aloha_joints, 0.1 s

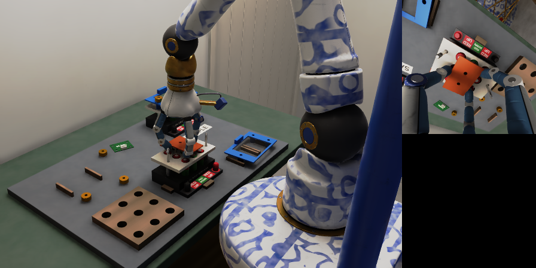R joints 27 18 27 126 -13 39 -81, 415 -17 105, 0 0 -100, -1 100 0, 56, tips 0 -44 147, 28 17 146, -27 16 146. Torso joints 516. Base. Camera -161 666 630, 53 -70 -48, -79 -61 2
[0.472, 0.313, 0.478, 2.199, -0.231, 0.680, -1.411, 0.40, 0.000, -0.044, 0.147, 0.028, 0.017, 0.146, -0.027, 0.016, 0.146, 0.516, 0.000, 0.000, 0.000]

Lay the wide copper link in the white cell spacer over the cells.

[0.468, 0.309, 0.481, 2.199, -0.228, 0.684, -1.406, 0.29, 0.000, -0.035, 0.145, 0.023, 0.010, 0.144, -0.026, 0.011, 0.145, 0.516, 0.000, 0.000, 0.000]
